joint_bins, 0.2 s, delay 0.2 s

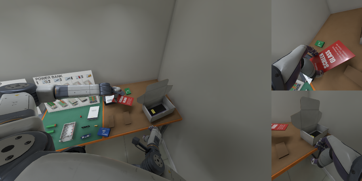R joints 4 20 -72 128 -40 -88 101, 339 19 102, 34 39 -86, 89 -42 17, 40, tips 15 20 124, 21 74 125, 4 74 125, -12 75 122, -27 77 109. L joints 63 67 -88 114 34 -55 71, 523 305 121, 1 0 -100, -100 -8 -1, 63, tips 15 -10 125, 23 -86 126, 6 -89 125, -10 -42 57, -22 -41 51. Torso joints 782. Base. Camera 126 26 692, 66 22 -72, 31 -95 0

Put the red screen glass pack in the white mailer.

128 128 128 128 128 128 128 105 128 128 128 128 128 128 128 128 128 128 128 128 128 128 128 117 120 128 151 109 93 159 128 128 128 128 128 128 128 128 128 128 128 128 128 128 128 128 128 128 128 128
